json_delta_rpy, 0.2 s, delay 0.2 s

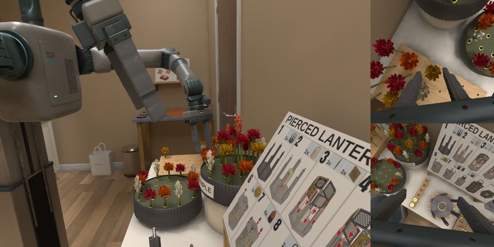R 515 -390 418, 34 16 -93, 43 -90 0, 128. L 613 138 150, 14 -16 -98, -74 -67 0, 53. Base. Camera 613 -779 475, -8 97 -23, 100 7 -5

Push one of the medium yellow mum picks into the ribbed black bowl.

{}
